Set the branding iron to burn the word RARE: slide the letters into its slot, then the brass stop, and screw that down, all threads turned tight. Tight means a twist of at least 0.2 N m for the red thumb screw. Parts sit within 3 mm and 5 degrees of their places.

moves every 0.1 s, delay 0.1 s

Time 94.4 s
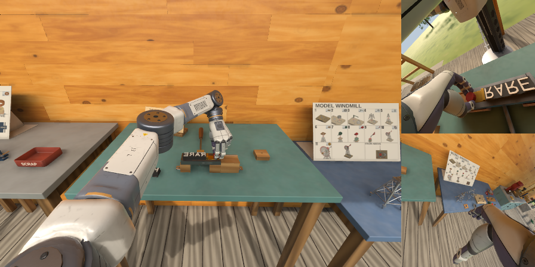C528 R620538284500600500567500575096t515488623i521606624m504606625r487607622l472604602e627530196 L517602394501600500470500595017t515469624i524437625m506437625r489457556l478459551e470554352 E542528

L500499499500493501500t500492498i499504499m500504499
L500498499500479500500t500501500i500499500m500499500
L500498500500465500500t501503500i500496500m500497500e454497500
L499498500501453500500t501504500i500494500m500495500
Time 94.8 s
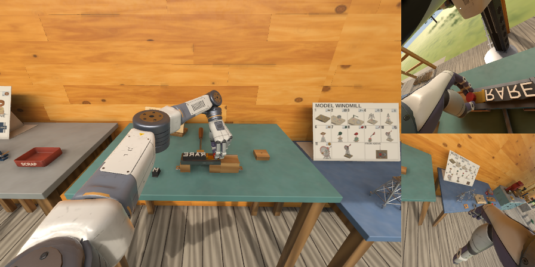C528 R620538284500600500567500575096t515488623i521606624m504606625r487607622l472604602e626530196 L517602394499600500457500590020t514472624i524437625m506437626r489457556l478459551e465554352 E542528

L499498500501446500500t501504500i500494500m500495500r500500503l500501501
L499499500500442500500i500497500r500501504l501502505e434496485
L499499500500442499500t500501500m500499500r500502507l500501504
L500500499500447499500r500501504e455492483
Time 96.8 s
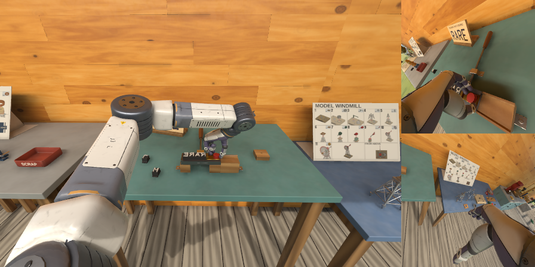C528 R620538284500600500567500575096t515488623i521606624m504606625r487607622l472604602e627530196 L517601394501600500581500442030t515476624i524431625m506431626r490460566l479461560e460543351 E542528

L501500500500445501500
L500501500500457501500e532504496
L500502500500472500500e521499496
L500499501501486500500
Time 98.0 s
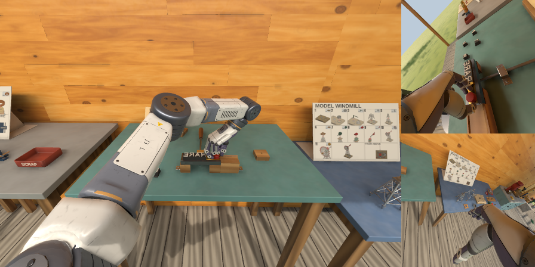C528 R620538284500600500567500575096t515488623i521606624m504606625r487607622l472604602e627530196 L517602394500600500597500525028t515475624i524432625m506432626r490460566l479461560e480542349 E542528

L500501500500513500500t500501500i500505500m500506500
L500500500500524500500t500501500i500505500m500501500
L500500500500536500500t500498500i499500500m500502499e478485499
L500500501501546500500t501486497i498505498m500506497r500500499l500499499
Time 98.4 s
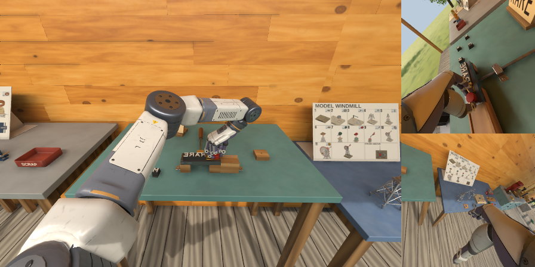C528 R620538284500600500567500575096t515488623i521606624m504606625r487607622l472604602e627530196 L516602394500600500600500506021t515474625i524437626m506438626r490460566l479461560e476541349 E542528

L501500500500551500500t502475492i498511496m499512495r500500497l500500497
L500500500500553500500t502468487i498515494m499516492l501500497e458489498
L500500500500553499500t502470488r500500497l501500497e451498498
L499500500500553499500t501473490i498514496m500515494r500500497l501499497
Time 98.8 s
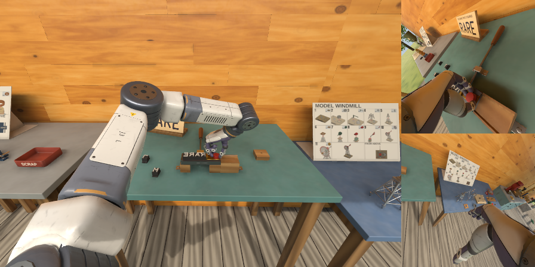C528 R620538284500600500567500575096t515488623i521606624m504606625r487607622l472604602e627530196 L517602394500600500580500440017t516470624i524438625m506438625r490460564l479461557e462535348 E542528

L499499500500554500500t501472489i498514495m500515493
L500500500500554500500t501470488i497515495m499516493r500500497l500500498e447520494
L500500500500553500500r500499497l500500498
L499500500500553500500l500500498
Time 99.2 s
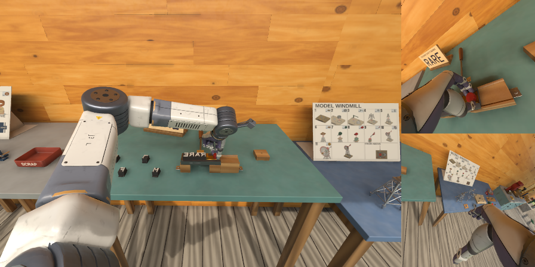C528 R620538284500600500567500575096t515488623i521606624m504606625r487607622l472604602e627530196 L517602394500600500514500401017t516470624i524439625m507438625r490460561l479460554e441540347 E542528

L499500500500553500500r500499497l500499498
L498500500500548499500
L498500500499544499500
L499500500499542500500r500499499l500499499
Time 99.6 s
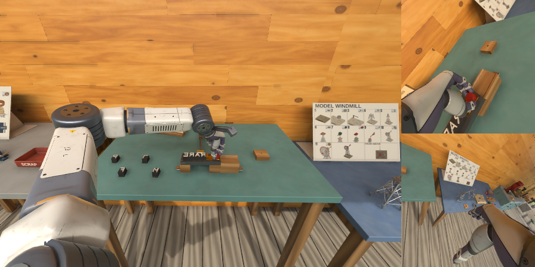C528 R620539284500600500567500575096t515488623i521606624m504606625r487607622l472604602e627530196 L517602394500600501444500417017t516470624i523438625m505438625r490459557l478459552e426547342 E542528

L499500500499541500500
L499500501499541500500
L499500501499543500500r500499499e514511508
L498500501499545500500
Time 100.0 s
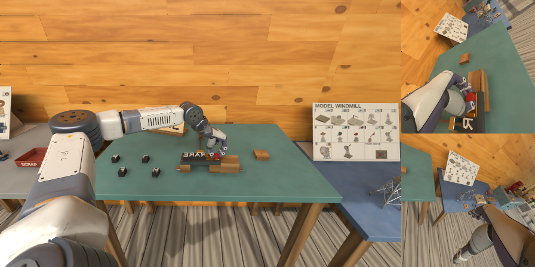C528 R620539284500600500567500575096t515488623i521606624m504606625r487607622l472604602e627530196 L517602394499600501407500464017t516470624i523438625m505438625r490458557l478459551e425551343 E542528

L499500500499544499500
L499500500498540500500
L499499501499537500500
L499499501499535500500t500471488
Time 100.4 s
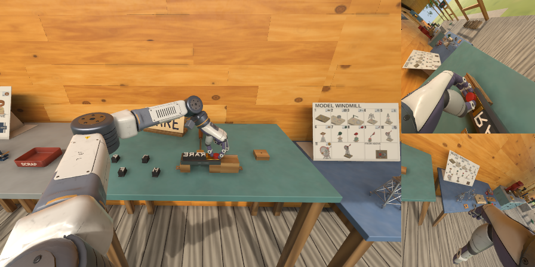C528 R620538284500600500567500575096t515488623i521606624m504606625r487607622l472604602e627530196 L516602394500600501405500530017t516470624i523438626m505438626r490457556l478458551e438554348 E542528

L499499500499535500500e540498510
L499499500499535501500
L500499500499535501500
L500499500499535501500
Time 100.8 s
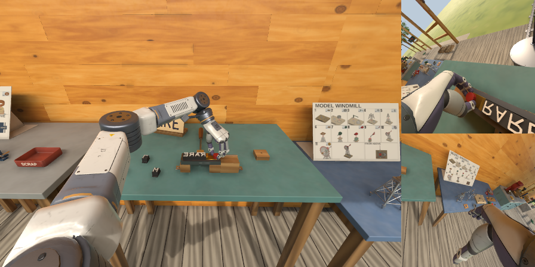C528 R620538284500600500567500575096t515488623i521606624m504606625r487607622l472604602e627530196 L516602394501600501426500568017t516470624i523438626m505438626r490457556l478458551e450554351 E542528

L499499500499532501500
L499499500499526501500t498471488i498516494
L499499499499518501500
L499499499500509501500
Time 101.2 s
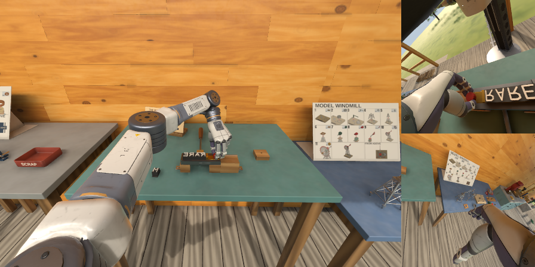C528 R620538284500600500567500575096t515488623i521606624m504606625r487607622l472604602e626530196 L516602394501600500465500594016t518469624i524437626m505439626r490457556l478458551e468555352 E542528

Lt496472488
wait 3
Lt495472488
hold
hold
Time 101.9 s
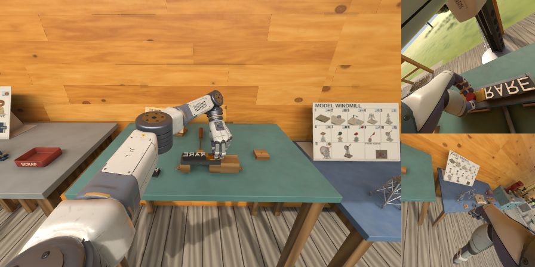C528 R620538284500600500567500575096t515488623i521606624m504606625r487607622l472604602e626530196 L517602394500600500470500595016t518469624i524438625m504439626r490457556l478458551e469555352 E542528

Lt494472488
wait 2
Lt496485495i499508497m501508496
L499498500t501500500i500500501m500501500
L499497500t500502500i500498500m500498500
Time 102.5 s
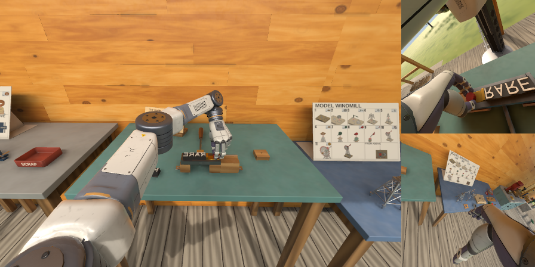C528 R620538284500600500567500575096t515488623i521606624m504606625r487607622l472604602e626530196 L516602394500600500470500595017t517470624i524437625m505438626r490457556l478458551e469555352 E542528

L499495499t500504500i500496500m500496500
L499490498t499510500i500491499m500489499r500501502l500501501
L499481496t499516500i499484499m501482499r500503503l501503503e496487499
L499468490t498512500i499488500m501486499r500502506l501502505
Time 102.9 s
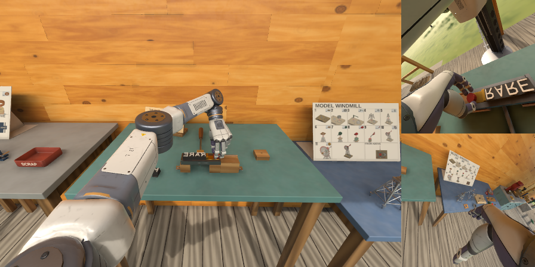C528 R620538284500600500567500575096t515488623i521606624m504606625r487607622l472604602e627530196 L516600394500600501470499595026t517474624i524433626m504433626r490458556l478459551e469554352 E542528

L498457485m501493500r500501504
L498453481t499501500m501500500r500500503l500500502
L497455481r500500502l500500502e484479497
L497463483r500500502e487479496
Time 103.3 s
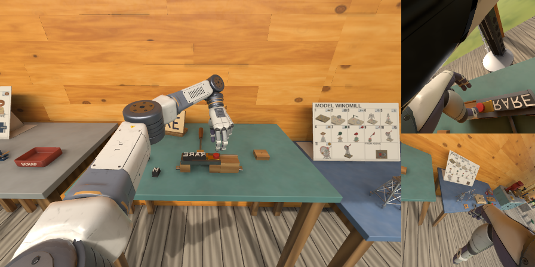C528 R620538284500600500567500575096t515488623i521606624m504606625r487607622l472604602e627529196 L516582388500600501470499595051t515486624i523421626m506420625r490460562l479461556e462544351 E542528

L498470486r500500502e490481495
L499480490r500500502l500500502e494486496
L499487493r500500502e496491498
L500494497e498496499
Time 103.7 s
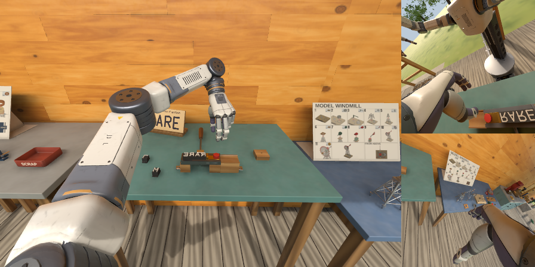C528 R620538284500600500567500575096t515488623i521606624m504606625r487607622l472604602e627530196 L515571383500600501470499595050t515486624i523421626m506421625r490460564l478461558e459538349 E542528

L500498499r500500501l501500501
hold
hold
L501506503500492500500t500495500i500505500m500505500
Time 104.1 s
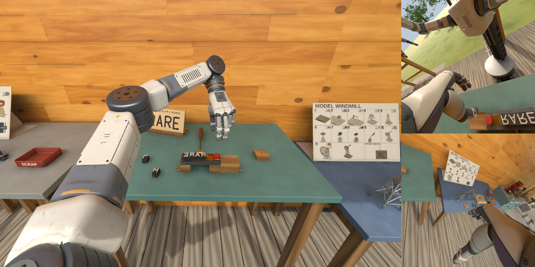C528 R620539284500600500567500575096t515488623i521606624m504606625r487607622l472604602e627530196 L515570382500600500470500595050t515486624i523421626m506421625r490460566l479461559e458538349 E542528

L501512506500483500500
L500520510500472500500t500495500i500505500m500505500
L501525513500464500500t500496500i500506500m500505500e469509498
L501528514500459499500t500496500m500505500
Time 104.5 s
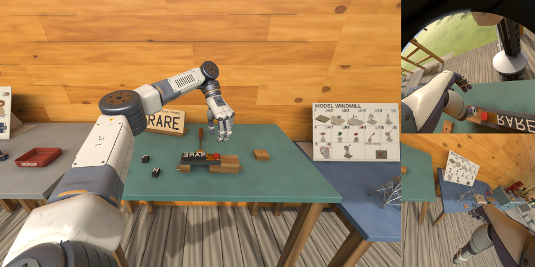C528 R620539284500600500567500575096t515488623i521606624m504606625r487607622l472604602e627530196 L515576385499600500444499583040t515481624i523426626m506426625r490460566l479461559e453540349 E542528

L502528514500459499500t500496500
L502528514500459499500t500497499i500503499
L502529514500460500500t500491498i500505499m500504499r500500498l500500498e469509492
L501529513501463500500t499499500i501500500m501500500r499500500l500500501e473506492
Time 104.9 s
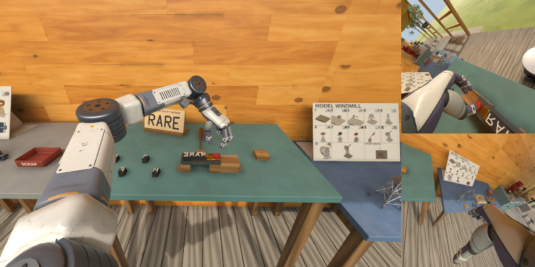C528 R620538284500600500567500575096t515488623i521606624m504606625r487607622l472604602e627530196 L516587390500600500407500538031t516476624i523431625m506430625r490460566l479461559e439545347 E542528

L501527510501470499500i500498500m500499500l500500501e480506494
L501526506501481499500r500500501l500500501
L501523503i500499500
L500516501500498500500t500501500
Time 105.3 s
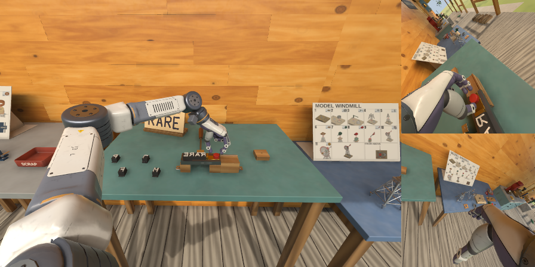C528 R620538284500600500567500575096t515488623i521606624m504606625r487607622l472604602e627530196 L516598394500600500400500502030t515476624i524430625m506430625r490460566l479461560e431548345 E542528

L500510500
hold
hold
hold
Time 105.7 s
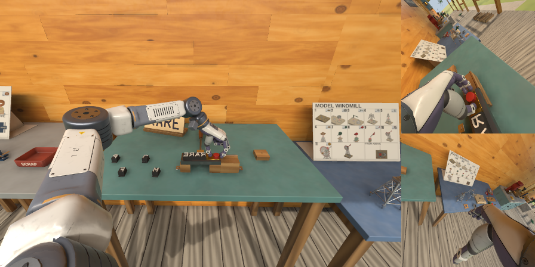C528 R620538284500600500567500575096t515488623i521606624m504606625r487607622l472604602e627530196 L516602394500600500400500501031t515476624i524430625m506430625r490460566l479461560e430549345 E542528

Lt500495500i500504500m500504500
hold
Li500504500m500504500
L500500500t500496500i500504500m500504500
Lt500496500i500504500m500504500
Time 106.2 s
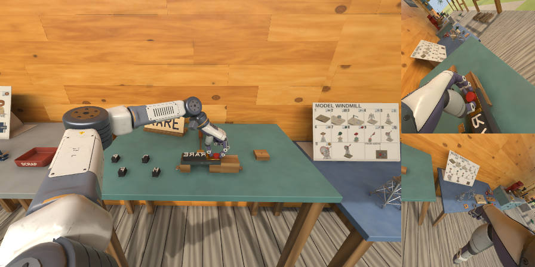C528 R620538284500600500567500575096t515488623i521606624m504606625r487607622l472604602e627530196 L516602394500600500400500501023t515472624i524434625m506434625r490460566l479461560e430549345 E542528

Lt500499500i499500500m501500500
Lt501489497i499505499m500505498r500500499l500500499
Lt502477491i498511496m500511495r500500497l500500497
Lt504468486i498516494m499516493l501500497
Li498516494r500500497
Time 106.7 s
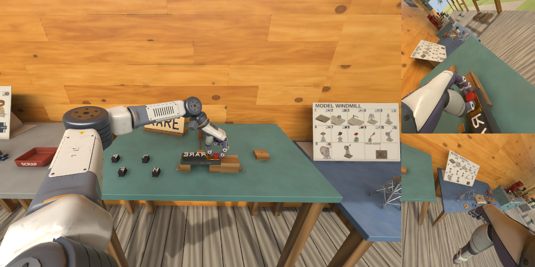C528 R620538284500600500567500575096t515488623i521606624m504606625r487607622l472604602e627530196 L516602394500600500400500501018t515469624i524436625m507436625r490460564l479461558e430549345 E542528

L500500500500501500500i498516494m499516493r500500497l501499497
L500500500500502500500
L501500500500504500500t503470487r500500497
L501500500500508500500r500500497l500500498
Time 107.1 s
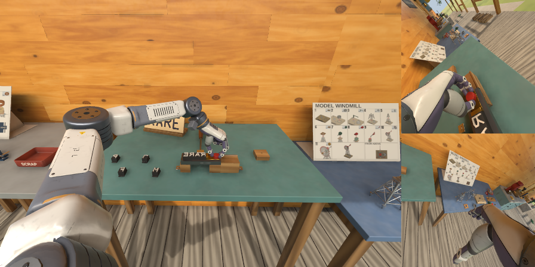C528 R620538284500600500567500575096t515488623i521606624m504606625r487607622l472604602e627530196 L516602394500600500400500503017t516468624i525437625m506436625r490460561l479460554e431549345 E542528

L500500499500513500500
L500500500500519500500
L500500499500524500500r499499498l500499498
L500500499500526500500e525499508
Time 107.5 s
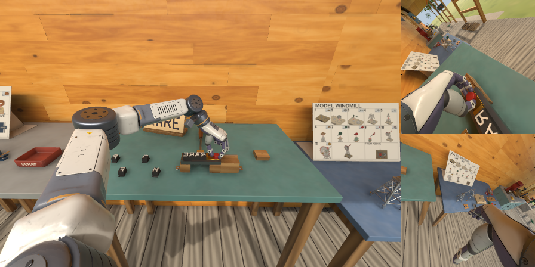C528 R620538284500600500567500575096t515488623i521606624m504606625r487607622l472604602e627530196 L516602394500600500403500524016t519468624i525437625m506437625r491460558l479460553e434550347 E542528

L500500498500522500500t498470487m500514494
L500500498500515500500t496470487i496517494m500513494r500498499l500499499
L499500498500511501500
L499500498499509501500
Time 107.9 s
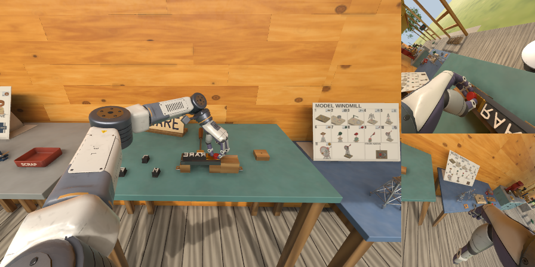C528 R620539284500600500567500575096t515488623i521606624m504606625r487607622l472604602e627530196 L516602394501600501413501549016t521468624i524436625m505439624r490458556l478459551e442550349 E542528

L499500498499509501500t493470487r500499500
L499500498500509500500
L499500498500509500500
L499500498500509501500t492470487
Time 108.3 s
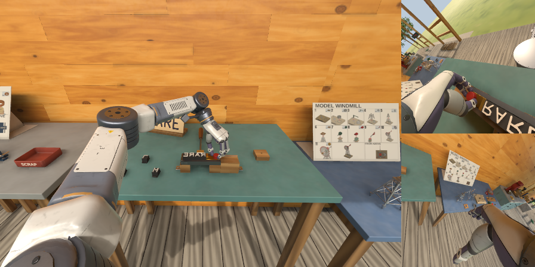C528 R620539284500600500567500575096t515488623i521606624m504606625r487607622l472604602e627530196 L516602394501600500420501561015t521468624i523436625m504439625r490457556l478458551e447551350 E542528

L500500498500509501500
L499500498500509501500t491470487
L500499499500500500500
Lt489470486m502512494
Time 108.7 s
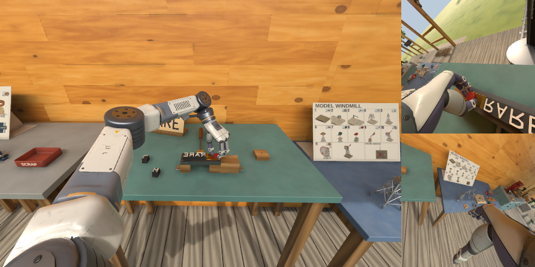C528 R620539284500600500567500575096t515488623i521606624m504606625r487607622l472604602e627530196 L517602394501600501427500568015t521468624i523436625m504439624r490457556l478458551e451551351 E542528

hold
hold
Lt489470486
Lt491471487i498517494
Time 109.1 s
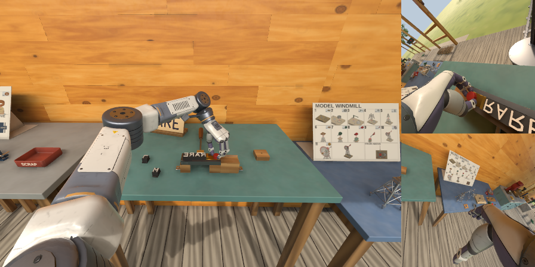C528 R620539284500600500567500575096t515488623i521606624m504606625r487607622l472604602e627530196 L517602395501600501424500565016t520468624i524435625m505438625r490457556l478458551e449551351 E542528

Lt495486496i499508498m501506498
Lt501500500i499500500m500499500
L499498499t500502500i499497500m500498500
L499497499t500504500i500495500m500495500
L500493499t498512500i500488500m500488500r500501502l500501502
L500486498t496517500i500487500m500482500r500503504l500501503
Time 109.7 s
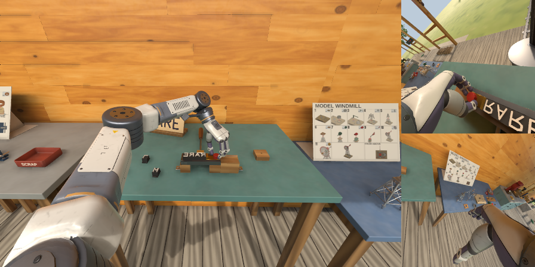C528 R620539284500600500567500575096t515488623i521606624m504606625r487607622l472604602e627530196 L516601394501600500424500565028t520474624i524429626m505432625r490457557l478459551e449551351 E542528

L499473493t496513500i500491500m501488500r500502506l501502506
L498461488t497506500r500501504l500500504
L497454483l500500502e489481496
L497453481500500501500r500500502l500500502e489480494
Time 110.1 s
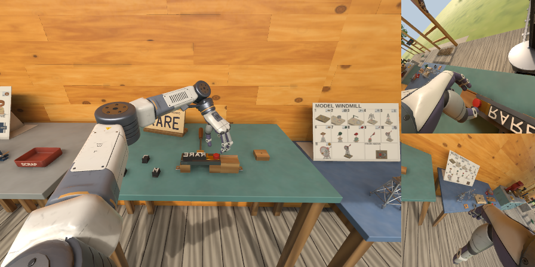C528 R620539284500600500567500575096t515488623i521606624m504606625r487607622l472604602e627530196 L516589391501600501424500565051t516486624i524421625m506420625r490460562l478460556e447548350 E542528

L498459482e492483495
L498466485r500500502e493489496
L498476489499500500500r500500502l500500502e495492497
L499484492r500500502
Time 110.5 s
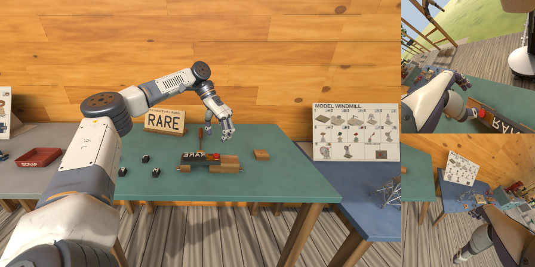C528 R620539284500600500567500575096t515488623i521606624m504606625r487607622l472604602e627530196 L515573384500600501424499565051t516486624i524421625m506420625r490460564l478460558e443541348 E542528

L499492496t499500500r500500502
L500497498l501501501
hold
hold
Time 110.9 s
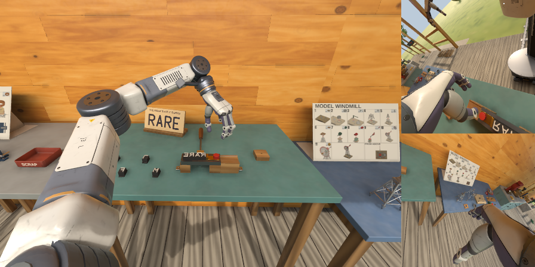C528 R620539284500600500567500575096t515488623i521606624m504606625r487607622l472604602e627530196 L515570382500600500424500565051t515486624i524421625m506420625r490460566l479461560e442540347 E542528

hold
hold
hold
hold
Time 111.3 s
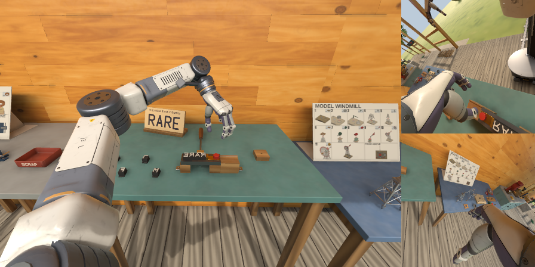C528 R620539284500600500567500575096t515488623i521606624m504606625r487607622l472604602e627530196 L515570382500600500424500565051t515486624i524421625m506420625r490460566l479461560e442540347 E542528

hold
hold
hold
hold
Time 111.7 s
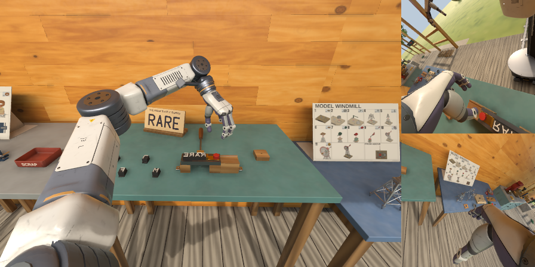C528 R620539284500600500567500575096t515488623i521606624m504606625r487607622l472604602e627530196 L515570382500600500424500565051t515486624i524421625m506420625r490460566l479461560e442540347 E542528

done
